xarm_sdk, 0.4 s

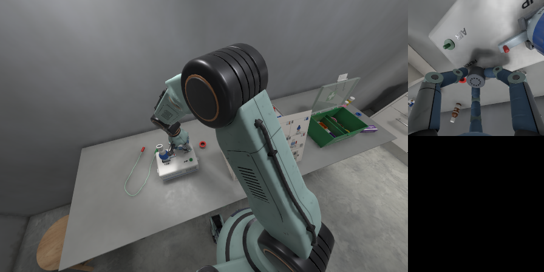R 419 221 105, 3 -21 -98, 84 54 -9, 35, tips 0 -25 145, 22 13 145, -23 13 146. Base. Camera 42 196 730, 56 -11 -82, -20 -98 0
arm.set_servo_cartesian([418.7, 220.7, 104.7, -174.6, 11.2, 123.9])
arm.set_gripper_position(212)
arm.move_thumb(0.0, -25.3, 145.4)
arm.move_index(21.9, 13.2, 144.6)
arm.move_middle(-23.1, 12.8, 145.8)
base.move(0.0, 0.0, 0.0)

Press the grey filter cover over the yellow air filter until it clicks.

arm.set_servo_cartesian([419.0, 221.7, 124.4, -174.6, 11.2, 123.9])
arm.set_gripper_position(213)
arm.move_thumb(0.0, -25.4, 145.4)
arm.move_index(22.0, 13.3, 144.5)
arm.move_middle(-23.1, 13.0, 145.7)
base.move(0.0, -0.1, 0.0)
